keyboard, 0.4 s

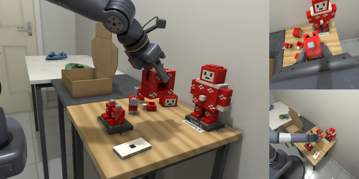R 82 142 595, 55 74 39, 59 -1 -81, 48. Base. Camera 321, 2 30 95, 100 -6 0

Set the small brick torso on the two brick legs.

> a28 r22 w1 i1 e22 x10
